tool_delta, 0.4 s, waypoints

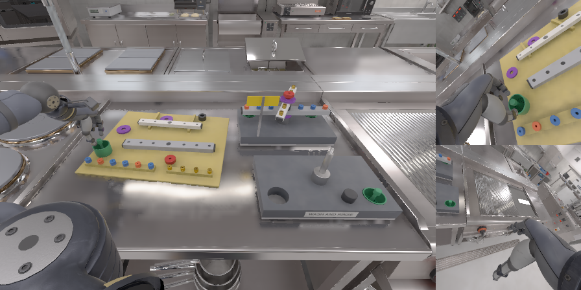R 516 150 3, 0 100 0, 66 0 75, 96, tips 15 -12 123, 21 106 124, 4 106 125, -13 107 122, -28 104 102. L -396 423 555, 0 100 0, -1 0 -100, 22, tips 15 -21 124, 15 -72 125, 6 -43 74, -10 -40 66, -21 -39 60. Base. Head 41 39. Camera 500, 0 64 77, 100 0 0

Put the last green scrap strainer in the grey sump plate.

R500499500 L500500510500500501491t499494500i500509500m500500500r500500500l501500499 B500500500
